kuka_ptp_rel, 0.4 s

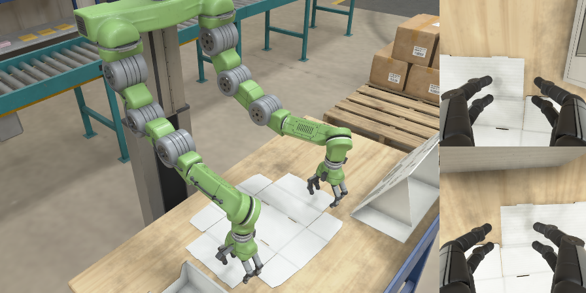R joints 2 30 38 21 141 116 -43, 620 -215 860, -9 0 -100, -100 -4 9, 69, tips 18 -43 146, 18 43 145, -18 43 145, -18 -43 145. L joints 2 28 26 44 133 129 -47, 605 221 861, -9 0 -100, 100 3 -9, 70, tips 18 43 146, 18 -43 145, -18 -43 145, -18 43 145. Torso joints 738. Base. Camera 1193 -727 1839, -64 52 -57, 66 75 -5

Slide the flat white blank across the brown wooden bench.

R: PTP_REL {A1 0.05, A2 -0.57, A3 0.68, A4 0.15, A5 -0.23, A6 0.40, A7 -0.27}
R: GRIP(69.5)
L: PTP_REL {A1 0.06, A2 -0.28, A3 0.26, A4 0.15, A5 -0.15, A6 0.24, A7 -0.22}
L: GRIP(70.2)
